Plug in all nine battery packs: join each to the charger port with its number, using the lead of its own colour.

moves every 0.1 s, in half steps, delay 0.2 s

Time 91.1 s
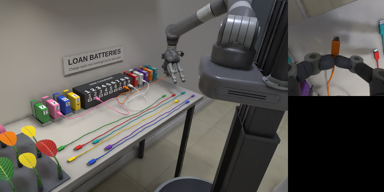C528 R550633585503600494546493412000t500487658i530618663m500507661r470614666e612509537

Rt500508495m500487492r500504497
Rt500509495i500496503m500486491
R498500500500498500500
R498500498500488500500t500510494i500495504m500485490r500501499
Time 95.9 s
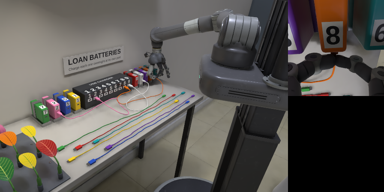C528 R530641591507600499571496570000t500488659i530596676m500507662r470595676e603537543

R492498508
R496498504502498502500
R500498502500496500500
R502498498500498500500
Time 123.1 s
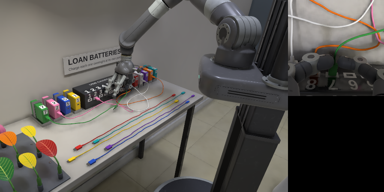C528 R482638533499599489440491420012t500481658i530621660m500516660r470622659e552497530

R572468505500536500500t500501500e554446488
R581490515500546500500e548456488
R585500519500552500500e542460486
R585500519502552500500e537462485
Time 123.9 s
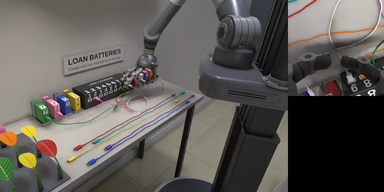C528 R514630538493600494405491469014t500480658i530624657m500518660r470625656e570477523

R583500519502550500500
R585500519502550498500
R585500519502550498500
R583502519502550498500
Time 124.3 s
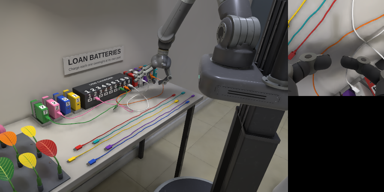C528 R532630542492600499401492508014t500480658i530624657m500518660r470625656e575471520

R581506519500548498500
R571514517500544498500
R548528510502530498500
R522534505502514498500
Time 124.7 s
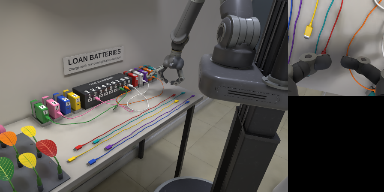C528 R550631547493600502410493544014t500480658i530624657m500518660r470625656e580470519

R508524502
hold
hold
hold
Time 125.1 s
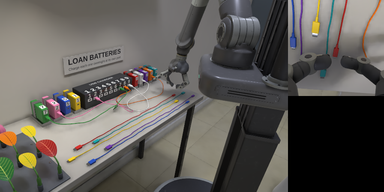C528 R555636548494600503416493553014t500480658i530624657m500518660r470625656e578473521

R490512504500496500500t500496500m500504500
R486526511500494500500
R488540510500494500500m500503500
R492550504
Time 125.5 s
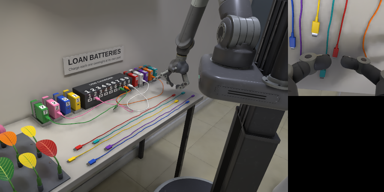C528 R555637548494600504415493552016t500480658i530624657m500519660r470625656e577474522

R496550502
R498544500
R500534500
R500524500
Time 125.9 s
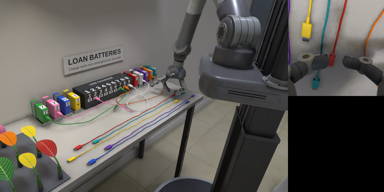C528 R553648550494600503413493550022t500476658i530624657m500522660r470625656e572484529

R500512500
R500504500
hold
hold
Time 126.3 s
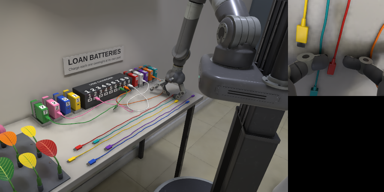C528 R553652550494600503413493550022t500476657i530624657m500522660r470625656e570487530

Rt500505501m500496500
Rm500495500
Rt500505501m500495500
Rt500503501m500495500
Rt500503501m500495500
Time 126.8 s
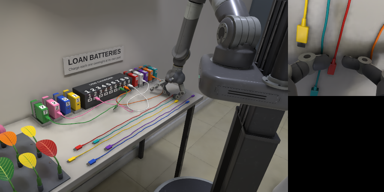C528 R553652550494600503413493550014t500480657i530624657m500518660r470625656e570487530

Rm500495500
Rt500503500m500495500
Rt500503500m500495500
Rt500504500m500495500
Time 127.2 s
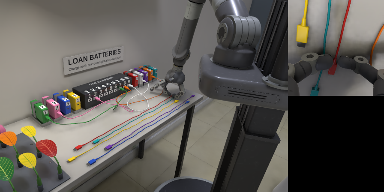C528 R553652550494600503413493550005t500483658i530624657m500512660r470625656e570487530

Rm500495500
Rt500504501m500498500
Rt500507496i500497503m500487492r500497503
Rt500516489i500493506m500474480r500493506
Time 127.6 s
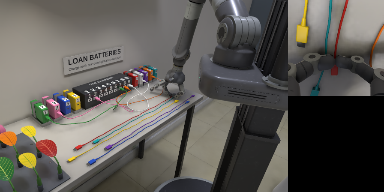C528 R553653550494600503413493550000t500486658i530624657m500508661r470625656e570487530

Rt500522483i500493506m500465469r500493506
R498500500i500492506m500465470r500492506
R498488500t500522484i500492506r500492506
R500474500i500492506r500492506
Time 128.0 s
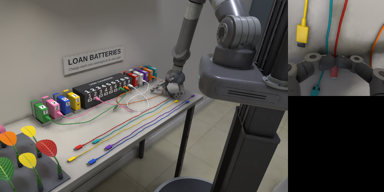C528 R553653550494600503413493550000t500487658i530618663m500507660r470619662e570487530

R500458500t500523483i500492505m500465469r500492505
R500446500i500492505r500492505
R500438500i500493504r500492505
R502438500i500493504m500464469r500492505
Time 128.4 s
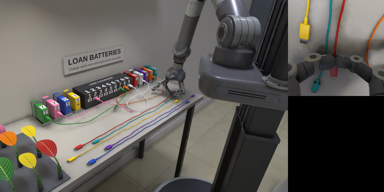C528 R553646550494600504413493550000t500487658i530608670m500507661r470608669e573480526

R500448500i500494503r500492504
R500464500
R500482500t500524482i500496502
Ri500496502m500464468r500497501
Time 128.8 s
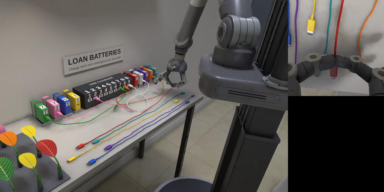C528 R553633550494600504413493550000t500487658i530600674m500506661r470599675e579471520

hold
hold
hold
Ri500508495r500508496
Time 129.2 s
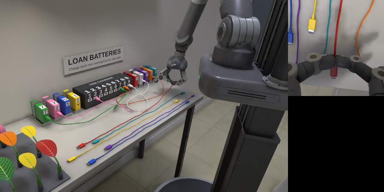C528 R553632550494600503413493550000t500487659i530596676m500507661r470595676e579471520

Ri500522487r500520488
Ri500521486r500522487
Ri500520485r500519487
Ri500512490r500514489
Ri500508493
